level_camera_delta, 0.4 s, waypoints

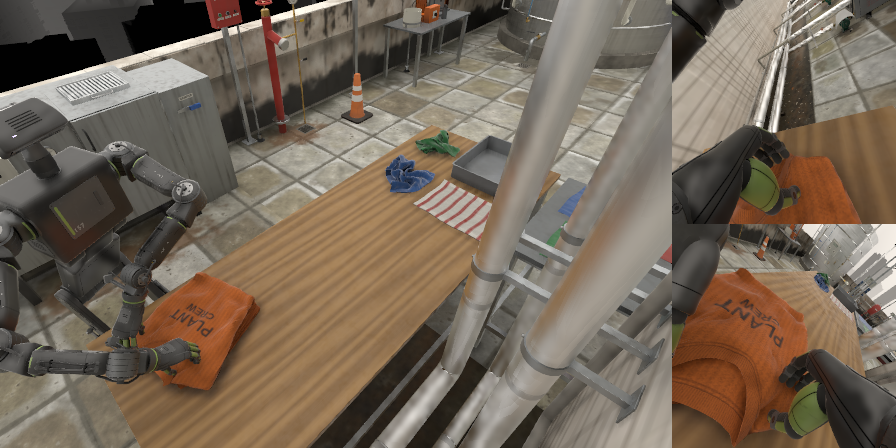R -493 1027 511, 0 100 0, 57 0 82, 41, tips 15 19 124, 21 74 125, 4 75 125, -13 75 122, -28 77 109. L -663 1025 591, -1 100 0, 31 0 95, 41, tips 15 -19 124, 21 -75 125, 4 -75 125, -13 -75 122, -27 -77 109. Base. Camera 1113, -3 68 73, 100 4 0

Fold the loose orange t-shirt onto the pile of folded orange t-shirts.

R503525502500500500499t500500500i500500500m500501500r500500500l500499500 L502524504500500500501t500500500i500500500m500500500r500500500l500500500 B500500500
